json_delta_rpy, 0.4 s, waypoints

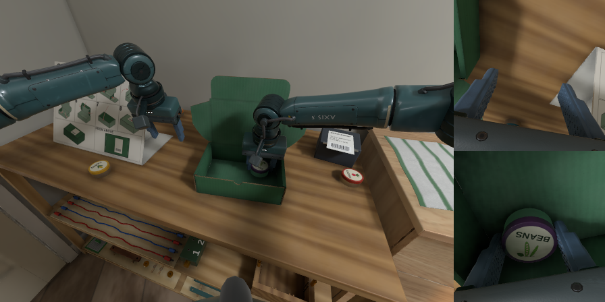R 540 -82 35, 20 -2 -98, 15 99 1, 56. L 554 188 135, 28 -4 -96, 15 99 0, 70. Base. Head 2 38. Camera 116 3 423, 79 3 -61, 4 -100 0

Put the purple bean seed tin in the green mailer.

{"right": {"position": {"x": 0.0, "y": -1.0, "z": -14.0}, "rotation": {"roll": -0.1, "pitch": -0.4, "yaw": 0.0}, "grip": 0.63}, "left": {"position": {"x": -0.2, "y": 0.2, "z": 0.1}}, "head": {"pan": 0.1, "tilt": 0.0}}
